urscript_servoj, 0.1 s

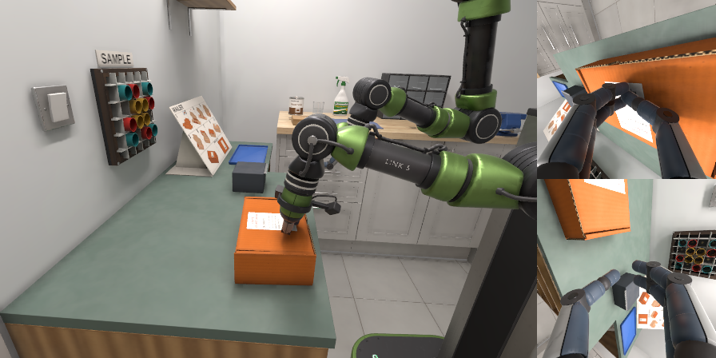R joints -11 -22 132 -3 -94 9, 453 -174 997, 83 2 -56, 56 1 83, 17, tips 0 -18 146, 12 16 146, -12 16 147. L joints -16 7 95 -4 -90 -89, 512 18 911, 0 -61 -79, 33 75 -58, 0, tips 0 1 143, 12 -5 146, -12 -6 146. Torso joints 720. Base. Camera 570 578 1240, -1 -93 -38, -100 -1 3
servoj([-0.1905, -0.3799, 2.2969, -0.0446, -1.6402, 0.1602]) # right
rq_move(221) # right
set_thumb([0.000, -0.018, 0.146]) # right
set_index([0.012, 0.016, 0.146]) # right
set_middle([-0.012, 0.016, 0.147]) # right
servoj([-0.2837, 0.1173, 1.6626, -0.0712, -1.5728, -1.5580]) # left
rq_move(255) # left
set_thumb([0.000, 0.001, 0.143]) # left
set_index([0.012, -0.005, 0.146]) # left
set_middle([-0.012, -0.006, 0.146]) # left
set_torso([0.720])
set_base([0.000, 0.000, 0.0000])

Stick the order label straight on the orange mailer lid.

servoj([-0.1897, -0.3803, 2.2976, -0.0442, -1.6402, 0.1594]) # right
servoj([-0.3537, 0.1460, 1.6600, -0.0868, -1.6028, -1.4928]) # left
set_thumb([0.000, -0.001, 0.142]) # left
set_index([0.012, -0.001, 0.145]) # left
set_middle([-0.012, -0.002, 0.145]) # left
set_base([0.000, 0.000, 0.0002])
